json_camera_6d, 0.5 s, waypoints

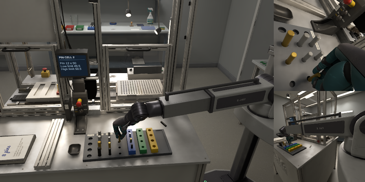R -88 237 1150, -2 87 49, -77 -32 55, 2, tips 15 39 121, 23 59 122, 6 52 122, -8 29 70, -17 31 62. Base. Camera 1718, 2 -87 -49
{"arm": {"position": [-0.088, 0.237, 1.150], "rotation": [-0.637, 0.368, -0.678, -0.771, -0.325, 0.548], "gripper": 0.002, "thumb": [0.015, 0.039, 0.121], "index": [0.023, 0.059, 0.122], "middle": [0.006, 0.052, 0.122], "ring": [-0.008, 0.029, 0.070], "little": [-0.017, 0.031, 0.062]}, "base": [0.000, 0.000, 0.000]}

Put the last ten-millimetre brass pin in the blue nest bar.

{"arm": {"position": [-0.045, 0.175, 1.171], "rotation": [-0.637, 0.367, -0.678, -0.771, -0.325, 0.548], "gripper": 0.000, "thumb": [0.016, 0.043, 0.120], "index": [0.023, 0.056, 0.122], "middle": [0.006, 0.052, 0.122], "ring": [-0.009, 0.029, 0.068], "little": [-0.017, 0.030, 0.063]}, "base": [0.000, 0.000, 0.000]}
